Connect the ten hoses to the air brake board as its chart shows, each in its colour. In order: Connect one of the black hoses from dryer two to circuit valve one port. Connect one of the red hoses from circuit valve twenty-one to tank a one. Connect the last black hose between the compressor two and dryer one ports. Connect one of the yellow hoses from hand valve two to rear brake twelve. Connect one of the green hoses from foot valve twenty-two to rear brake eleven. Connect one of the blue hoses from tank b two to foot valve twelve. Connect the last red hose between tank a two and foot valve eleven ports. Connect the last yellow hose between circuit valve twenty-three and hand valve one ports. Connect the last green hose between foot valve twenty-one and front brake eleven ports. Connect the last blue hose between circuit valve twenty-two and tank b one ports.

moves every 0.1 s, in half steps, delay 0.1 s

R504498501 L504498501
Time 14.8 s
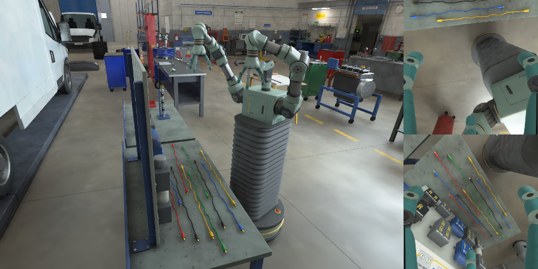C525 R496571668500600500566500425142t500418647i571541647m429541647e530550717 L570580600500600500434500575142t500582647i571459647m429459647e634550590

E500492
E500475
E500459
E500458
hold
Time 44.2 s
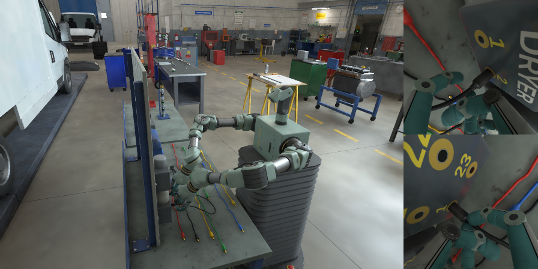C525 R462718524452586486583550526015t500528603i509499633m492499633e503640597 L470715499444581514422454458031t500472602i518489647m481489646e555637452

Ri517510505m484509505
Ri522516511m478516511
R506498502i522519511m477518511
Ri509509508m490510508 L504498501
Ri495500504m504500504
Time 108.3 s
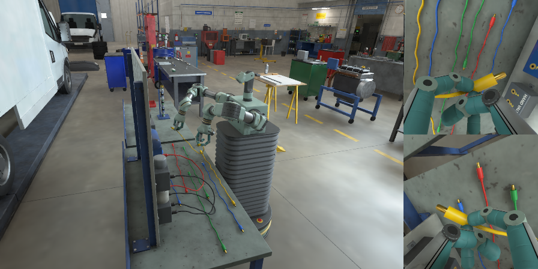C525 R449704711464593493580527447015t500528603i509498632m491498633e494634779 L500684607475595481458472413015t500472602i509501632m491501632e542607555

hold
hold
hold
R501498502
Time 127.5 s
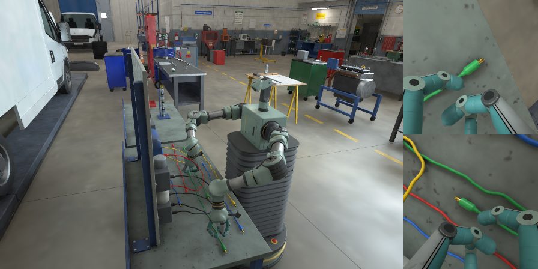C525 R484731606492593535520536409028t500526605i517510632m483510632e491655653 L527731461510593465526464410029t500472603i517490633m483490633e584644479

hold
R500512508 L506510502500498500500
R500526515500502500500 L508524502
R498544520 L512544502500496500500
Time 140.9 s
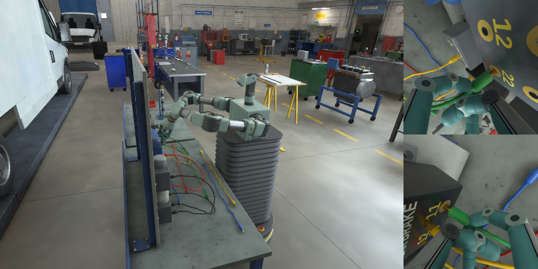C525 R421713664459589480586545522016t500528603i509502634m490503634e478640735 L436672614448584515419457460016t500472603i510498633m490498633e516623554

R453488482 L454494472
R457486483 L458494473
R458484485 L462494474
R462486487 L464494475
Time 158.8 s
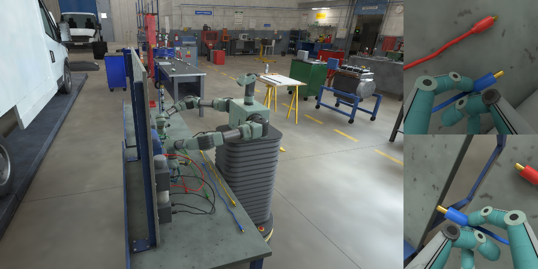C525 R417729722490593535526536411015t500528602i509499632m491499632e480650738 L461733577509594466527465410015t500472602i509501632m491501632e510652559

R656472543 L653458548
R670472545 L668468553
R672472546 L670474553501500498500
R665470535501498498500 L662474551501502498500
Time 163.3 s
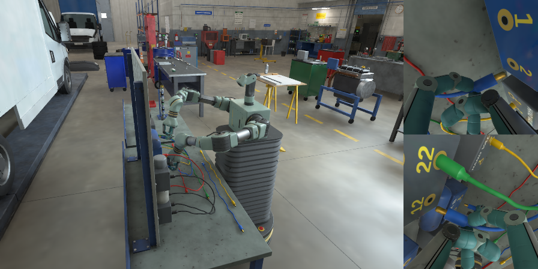C525 R447671602475594476593531522015t500528602i509499632m491499632e476620686 L453713583463592515411470464015t500472602i509501632m491501632e528641532

R477520480 L463516506
R472524475 L456520508
R477518480 L465514506
R483508487 L478506504
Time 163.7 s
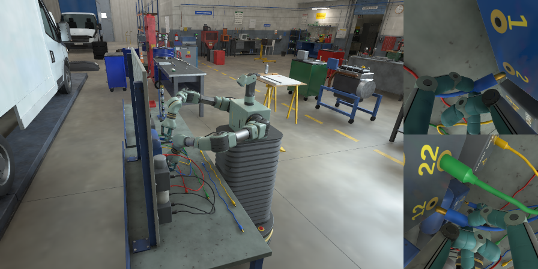C525 R444674600475594476593530522015t500528602i509499632m491499632e476623682 L448715584463592515411471464015t500472602i509501632m491501632e526643535

R489500495 L487498502
L494496500
hold
hold
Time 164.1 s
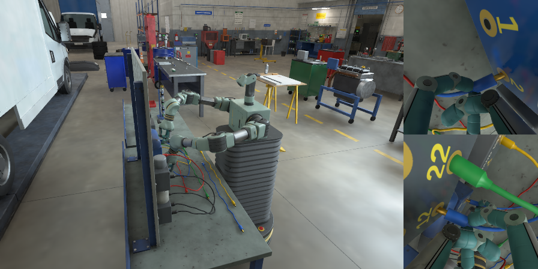C525 R441675598475594476593530522015t500528602i509499632m491499632e476624680 L445716584464592515411471464015t500472602i509501632m491501632e524644537

hold
hold
hold
R501490502498502508500 L501488498496498507500
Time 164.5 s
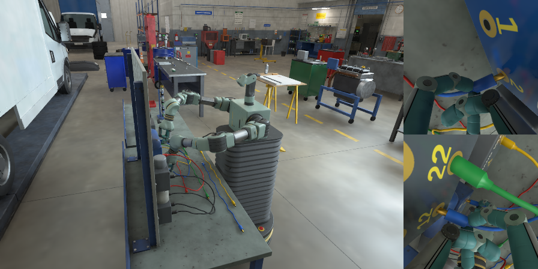C525 R441675598475594476593531522015t500528602i509499632m491499632e476624680 L445716584463592515411471464015t500472602i509501632m491501632e524644537

R501482504495502515500 L501482496493496515500
R498472506493504525500 L500472492490492526500
R492468506491506531500 L495466490491492531500
R480470502491506529500 L485468487491492529500
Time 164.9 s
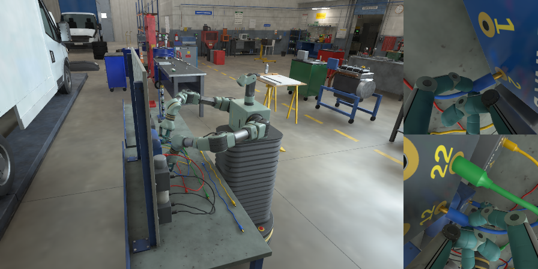C525 R441674598469592474591536521015t500528602i509500633m491500632e476623682 L445715583458590512414465463015t500472602i509500633m491500633e525643536

R469478499494504521500 L471474485494494521500
R455486497 L460482482
R451494496 L451488481e484498518
R453494496 L456488480
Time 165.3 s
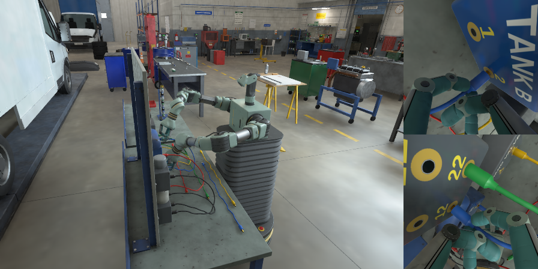C525 R439671598458586472586548518017t500528602i510505634m490504634e476622683 L443712582447585507420454462018t500472602i510495635m490495635e526643534

R457492497 L458486481
R465490500 L463484483
R466490500 L467484484
L471488485
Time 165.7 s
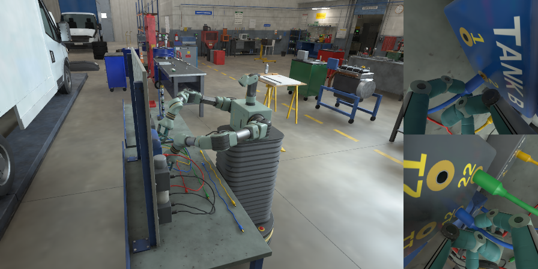C525 R436670597458586472586548518021t500528602i509509635m490509635e476623681 L441711581447585507420454462023t500472602i510488636m490489636e525642536

R470492501497502503500
hold
hold
hold
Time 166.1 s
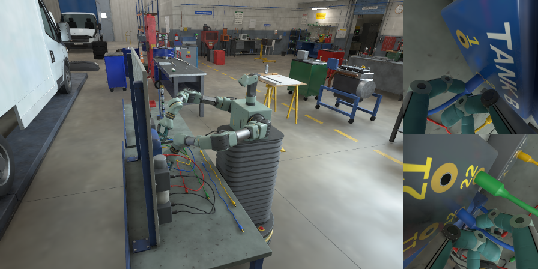C525 R436670597458586472586548518022t500528602i509511635m490511635e476623682 L441711581448585508420454462024t500472602i510488636m490488636e525642536

hold
hold
hold
R483496501 L483496493
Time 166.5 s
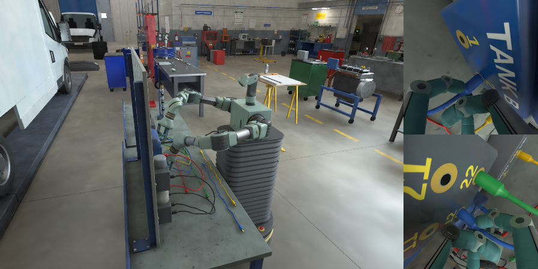C525 R436670597458586472586548517023t500528602i509511635m490511635e476623682 L441711581448585508420454462024t500472602i510488636m490488636e525642536

R495500503 L494500498
R507504504 L507506504
R517506505 L518508510
R519504506 L520508510
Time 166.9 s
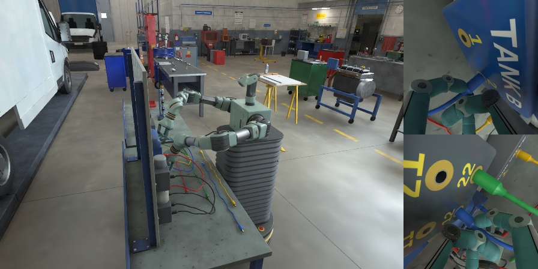C525 R437670597457586472586548517019t500528602i510507634m490507634e476623683 L441711581447584507420453462020t500472602i510492635m490492635e525642535

R519502506 L518504510
hold
R513496506
hold
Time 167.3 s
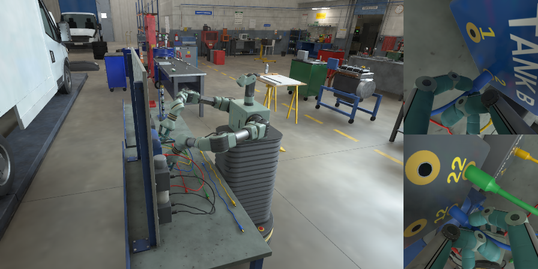C525 R438672598457586471586549517016t500528602i509500632m490500633e476622684 L443713582446584507421452462016t500472602i510500633m490500633e526643534

L508494502
hold
hold
Li516491505m484491505
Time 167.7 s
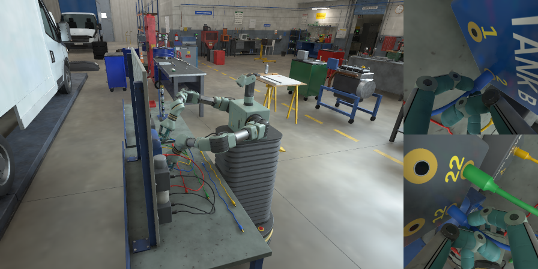C525 R439672598457586472586549517016t500528602i509499632m490499632e476622685 L443713582446584507421452462016t500472602i509501633m490501633e527642534

Li522484511m478483511
Li522481511m478481511
Li509490507m491490507
Li496500503m505500503
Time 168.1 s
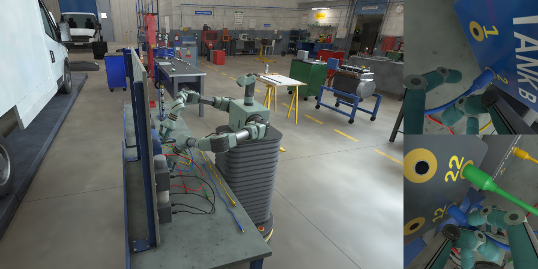C525 R439672598457586472586549517016t500528602i509498632m490498633e476622685 L444713582446584507421452462043t500472602i527488643m473487643e527642534

Li490505502m510505502
Li491505501m509505501
Li494503501m506503501
hold
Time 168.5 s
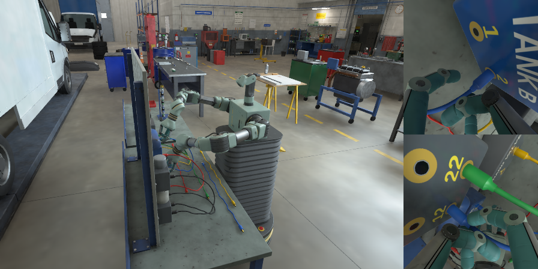C525 R439672598457586472586549517016t500528602i509498632m490498633e476622685 L444713582446584507421452462036t500472602i522488646m478488646e527642534

hold
Li499500500m501500500
Li499500500m501500500
L505496504
hold
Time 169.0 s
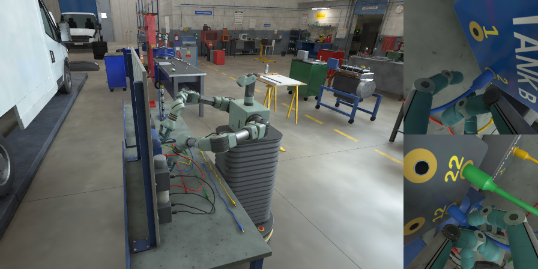C525 R439672598457586472586549517016t500528602i509498632m490498633e476622685 L444713582446584507421452462032t500472602i519489647m481489647e527642534

hold
hold
Ri502502502m499502502
Ri520514509m480514509
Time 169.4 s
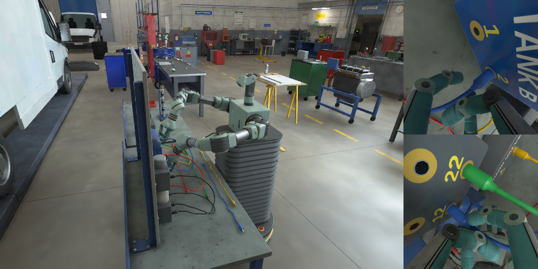C525 R439672598457586472586549517016t500528602i509498632m490498633e476622685 L444713582446584507421452462031t500472602i518490647m482489647e527642534

Ri522519512m478519512
Ri521518509m479517509 L501496502
Ri502505505m499504505
Ri492497502m509496502
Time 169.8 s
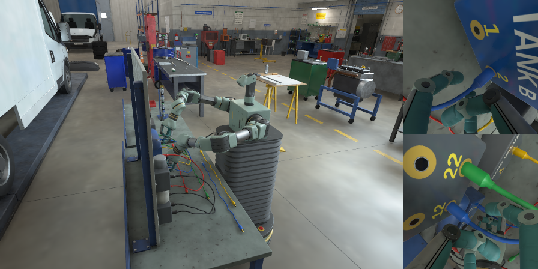C525 R440671598457585471586549517050t500528602i531516644m469516645e476622685 L444712582446584507421452462031t500472602i518490647m482489647e527642534

Ri488494501m512494501
hold
hold
Ri497499500m502499500
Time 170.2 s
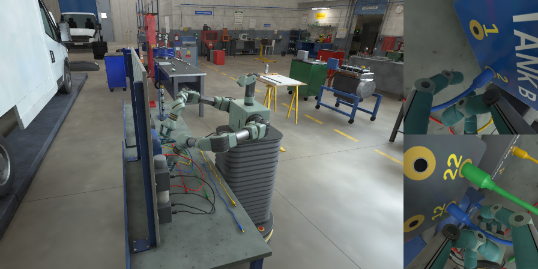C525 R440671598457586471586549517034t500528602i520511646m480511646e476622685 L444713582446584507421452462031t500472602i518490647m482489647e527642534

Ri498499501
hold
hold
hold
R508484507 L510484501
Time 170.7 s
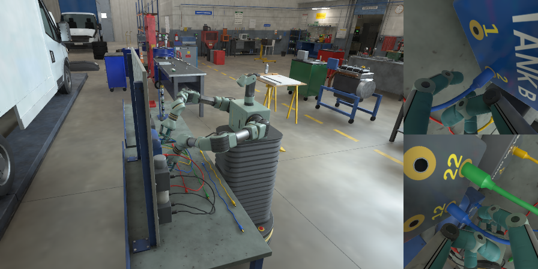C525 R440671598457585471586549517031t500528602i518510647m481510646e476622685 L444712582446584507421452462031t500472602i518490647m482489647e527642534

R517470512 L521470500
R537446524 L543446496
R552432535500502500500 L562430496
R556436542500504500500 L569430492
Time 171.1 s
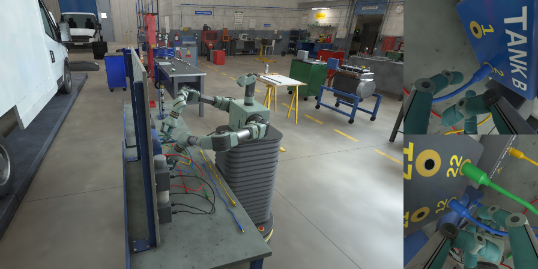C525 R442667600457585471586549516031t500528602i518510647m481510646e476619686 L448708582446584507421452462031t500472602i518490647m482489647e528640532

R550454542502506501500 L562442489
R532478533 L540464491e527476479
Le511486493
hold
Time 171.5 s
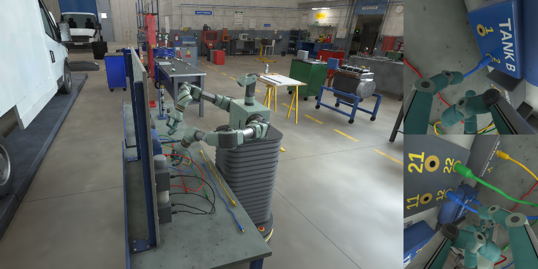C525 R450660606456585473586549515031t500528602i518510647m481510646e478612692 L457699580446584507421452462031t500472602i518490647m482489647e535634527

hold
hold
R503496503
hold
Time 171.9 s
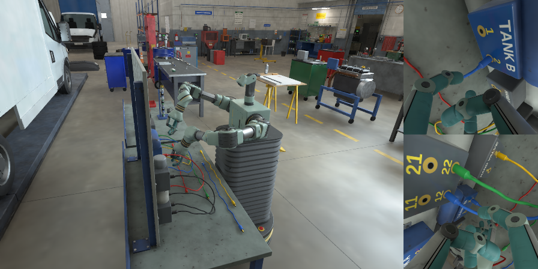C525 R450660606456586473586549515031t500528602i518510647m481510646e478612692 L457699580446584507421452462031t500472602i518490647m482489647e536633526

hold
R502494501
hold
hold
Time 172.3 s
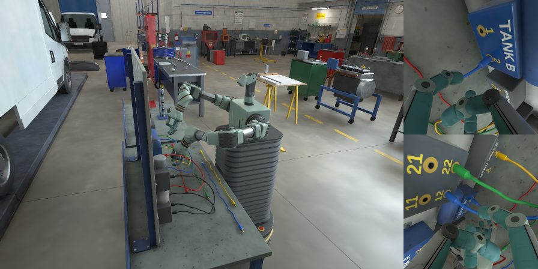C525 R450660606456586473586549515031t500528602i518510647m481510646e478612692 L457699580446584507421452462031t500472602i518490647m482489647e536633526

R503496503
hold
hold
hold
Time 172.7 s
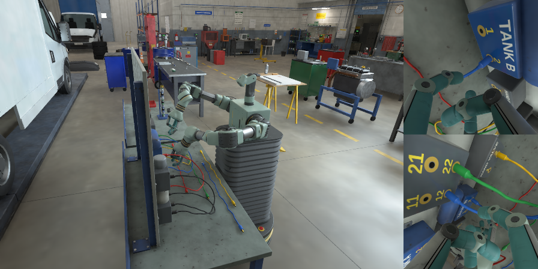C525 R450659606456586473586549515031t500528602i518510647m481510646e478612692 L457699580446584507421452462031t500472602i518490647m482489647e536633526

R504504520501506498500t500477521i513508490m488508491 L508488500t500523521i512493490m487493490
R507512540501514498500t500452531i510506486m491506487 L516478501500496500500t500548530i509494486m491495486
R510526578503528497500 L526462504500486500500
R513538608503540497500t500475510i498499494m502499494 L535452508499476498500i498501494m502501494
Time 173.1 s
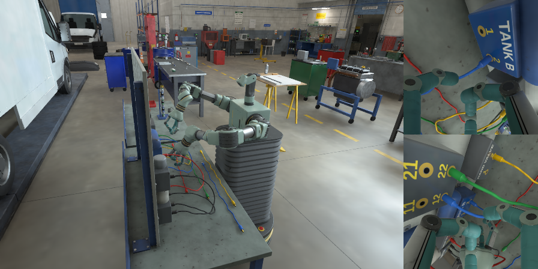C525 R450661609455586475587548511026t500496628i525515636m475515636e478612694 L458697580446584506421452461026t500504628i525485636m475486636e536632526

R510554634506552495500t500488502i493496498m507496498 L542452515495462494500i494504498m506503498
R506566648506558495500i495497499m505497499 L545460518494452492500t500505501i495503500m505503500
R501578651506560493500t500497500i496497500m505497500 L543476515493440488500t500500501i496503500m504502500
R497584649506560493500t500503500i496498500m504497500e496530574 L543492509493434488500t500499500i496502500m504502500e456460556
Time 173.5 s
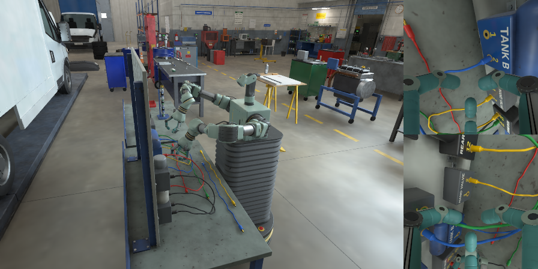C525 R451670630452587490588546488032t500477633i521512632m479512633e478613704 L464691581448585494430453446031t500521633i521488633m479488633e536625528

R494590646507560492500t500501500i499500500m501500500 L544508501496430486500t500499498i497502498m503502498e456468558
R490592643507560492500t500507496i492496495m508496495 L543520494496428486500t500492495i488507493m512507493e457484554
R489596641505560491500t500502500i498499500m502499500 L543532488498428485500t500499499i497502498m503502498
R488596638504560493500t500504498i493496497m507496496 L540542485499428483500t500494497i491505495m509505495
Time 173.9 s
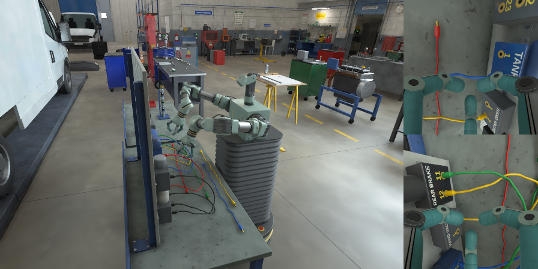C525 R450684654456590509581543461021t500482631i516509630m485509631e477618717 L471692581461588474452457424015t500516630i513492629m487492629e529620537

R486598636502562492500t500497502i502501502m498501502 L539552482501428484500t500504503i504497504m496498504
R486600636502562492500t500498501i502501502 L537562482503428484500i505497504
R484604635501564490500 L533572481502430486500
R485604633501564490500 L527582479504432487500
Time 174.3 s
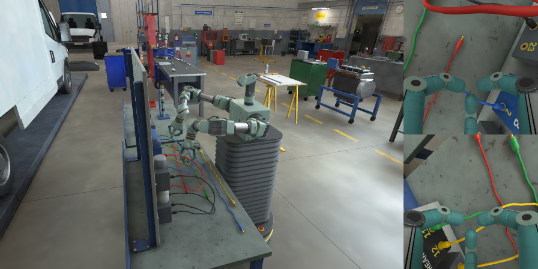C525 R448701677466591523565540436022t500480632i516510632m484509632e478628729 L478701578482591463482460410020t500519632i515491632m485491632e524624542

R485604633500566492500 L519592479505438489500
R486604631498566491500 L511602478505446489500
R486600629498560493500 L498606472504456493500
R486594621498552493500 L489604467504468495500
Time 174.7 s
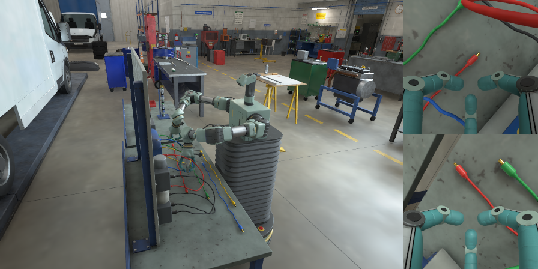C525 R445718699482593532540537416023t500480632i516510633m483510632e481640740 L481716574502593463511463408023t500520633i517490632m484491632e520635543

R491574600499538496500 L483586466502480499500
R495552572499524498500 L486562471502488499500
R498526541500512500500 L490534478
R501510519
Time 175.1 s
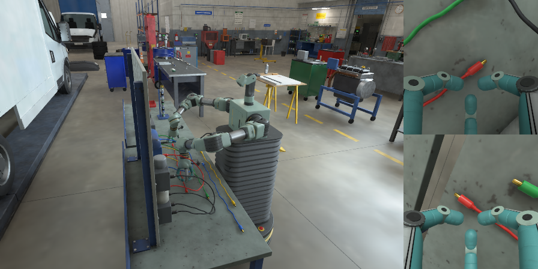C525 R444731714492594534522535409023t500480632i516510633m483510632e485649748 L479730570508593465521464409023t500520633i517490632m484491632e519647543

hold
hold
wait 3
R502498494 L502498499
hold
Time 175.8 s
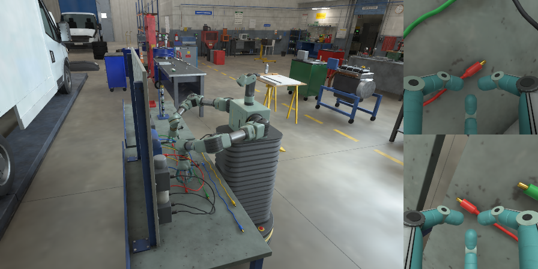C525 R444732716492593535521536409023t500480632i516510633m483510632e486650750 L478731569508593465522464409023t500520633i517490632m484491632e519649543

R502498494
hold
hold
R502496499 L502498499
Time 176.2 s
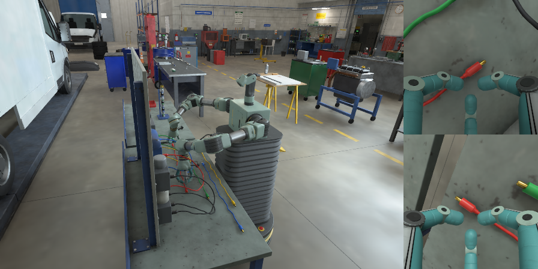C525 R443732715492593535521536409023t500480632i516510633m483510632e486650749 L478732568508593465522464409023t500520633i517490632m484491632e519649543

Re493494489
hold
hold
Lt500489506
Lt500479501
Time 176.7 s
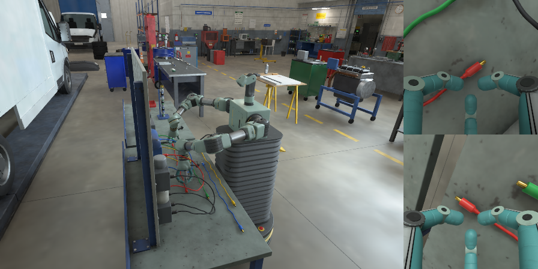C525 R443732715492593535521536409023t500480632i516510633m483510632e485649749 L478732568508593465522464409022t500519633i517490632m484491632e519649543

Lt500473490
Lt500469473
Lt500473470
hold
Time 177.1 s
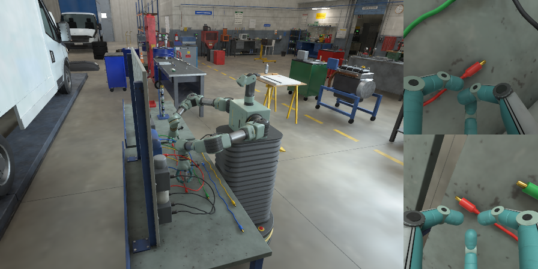C525 R443732715492593535521536409023t500480632i516510633m483510632e485649749 L478732568508593465522464409020t500484618i517490632m484491632e519649543

Lt500492490
hold
hold
Rt500514506
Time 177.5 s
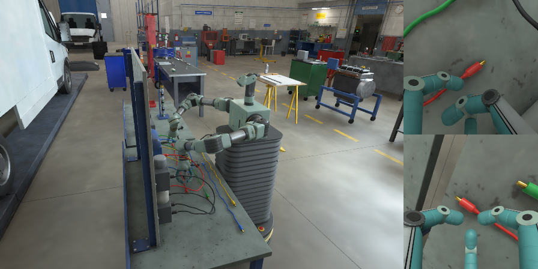C525 R443732715492593535521536409023t500480632i516510633m483510632e485649749 L478732568508593465522464409029t500472603i517490632m484491632e519649543

Rt500521501
Rt500528489
Rt500530473
Rt500527470
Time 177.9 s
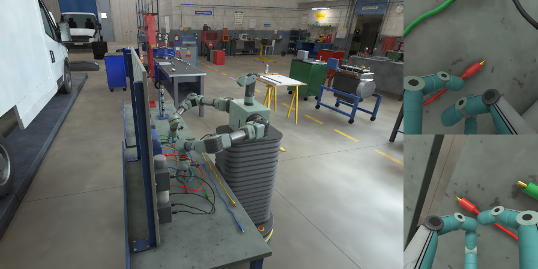C525 R443732715492593535521536409014t500507628i516510633m483510632e485649749 L478732568508593465522464409029t500471602i517490632m484491632e519649543

hold
hold
hold
hold
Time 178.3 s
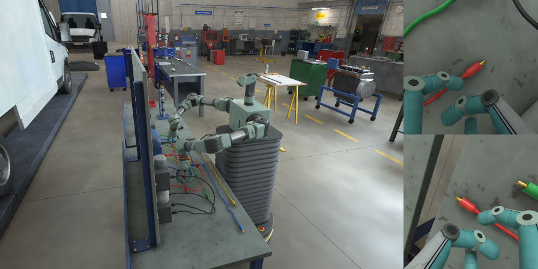C525 R443732715492593535521536409029t500528603i516510633m483510632e485649749 L478732568508593465522464409029t500471602i517490632m484491632e519649543

R502510501500498500500 L504512493
R501524502 L506526487
R501542502 L508544481
R499550502500498500500 L508552480
R501546502 L508548486
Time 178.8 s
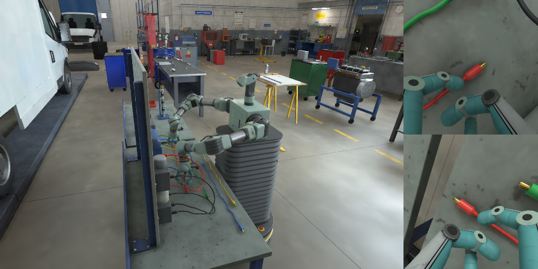C525 R443735716492593535522536409029t500528602i516510633m483510632e485651748 L479735567508593465522464409029t500471602i517490632m484491632e520651542

R502534501 L505538491
R502518501
L502508499
hold
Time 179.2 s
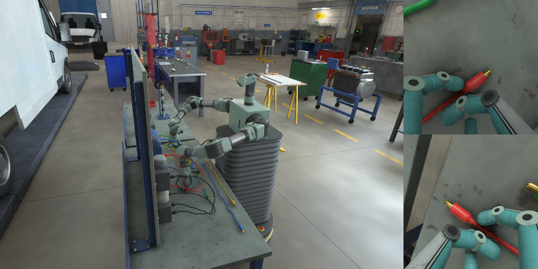C525 R443742716492593535522536409029t500529602i516510633m483510632e485655747 L479742565508593465522464409029t500471603i517490632m484491632e521656542

hold
hold
Li488507502m512507502
Li485509496m515509496
Li484509493m516509493
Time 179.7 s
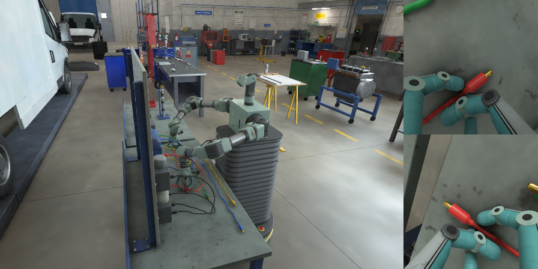C525 R443742716491593534522536409029t500529602i516510633m483510632e485656747 L479742565508593465522464409026t500471602i515491633m486492634e521656542

Li482509487m518509486
Li481507486m519507485
Li481505487m519504486
Li482502487
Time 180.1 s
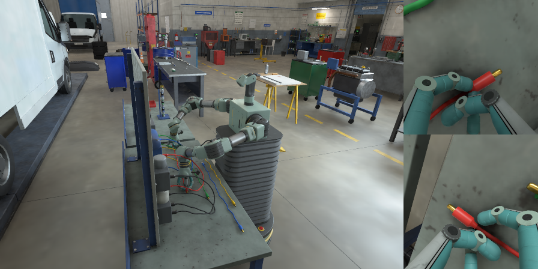C525 R443742716491593534522536409029t500529602i516510633m483510632e485655747 L479742565508593465522464409016t500471603i509501633m491501633e521656542

hold
hold
Ri488493502m512493502
Ri485491496m515491496
Ri484490493m516490493
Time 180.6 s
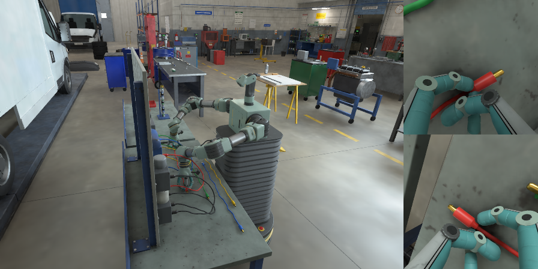C525 R443742716491593534522536409026t500529602i514509634m485509634e485655747 L479742565508593465522464409016t500471602i509501632m491502632e521656542

Ri482490486m518490486
Ri481492484m519492485
Ri481495485m519495486
hold
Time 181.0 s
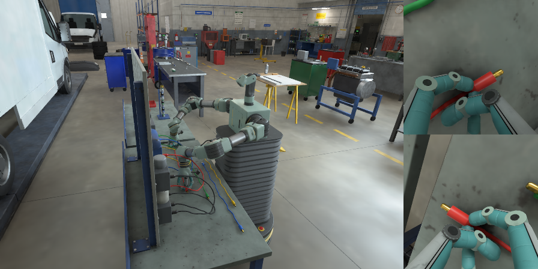C525 R443742716491594534523535409016t500529602i509500633m491500633e485655747 L479742566508593465521464409016t500471602i509501632m491501632e521656542

Rm518497487
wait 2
R502486501 L502488499
R502474501 L504474501
R507448504 L508448509
